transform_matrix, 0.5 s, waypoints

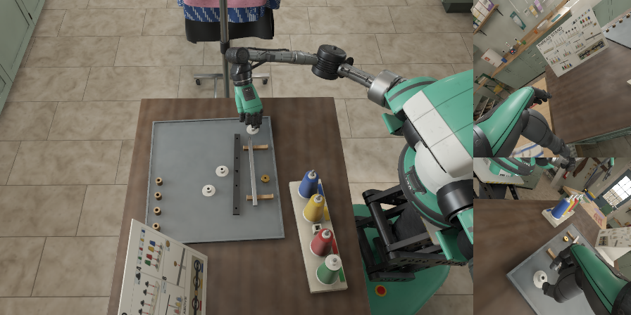R 545 -322 59, 1 1 -100, -19 98 1, 17, tips 15 24 124, 15 69 125, 6 43 74, -10 40 66, -21 39 60. L 416 502 294, 0 0 -100, -100 0 0, 96, tips 15 12 123, 21 -106 124, 4 -106 125, -13 -107 122, -28 -104 102. Base. Camera 730 469 1109, -9 -53 -84, -98 18 -1
right matrix: -0.983 -0.186 0.011 0.545 -0.186 0.983 0.013 -0.322 -0.013 0.011 -1.000 0.059; gripper: 0.017; thumb: 0.015 0.024 0.124; index: 0.015 0.069 0.125; middle: 0.006 0.043 0.074; ring: -0.010 0.040 0.066; little: -0.021 0.039 0.060
left matrix: -0.001 -1.000 0.001 0.416 -1.000 0.001 0.004 0.502 -0.004 -0.001 -1.000 0.294; gripper: 0.096; thumb: 0.015 0.012 0.123; index: 0.021 -0.106 0.124; middle: 0.004 -0.106 0.125; ring: -0.013 -0.107 0.122; little: -0.028 -0.104 0.102
base: 0.000 0.000 0.000

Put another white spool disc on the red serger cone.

right matrix: -0.982 -0.189 0.011 0.547 -0.189 0.982 0.008 -0.320 -0.012 0.006 -1.000 0.025; index: 0.014 0.070 0.125; middle: 0.006 0.044 0.073
left matrix: -0.001 -1.000 0.001 0.416 -1.000 0.001 0.004 0.503 -0.004 -0.001 -1.000 0.294
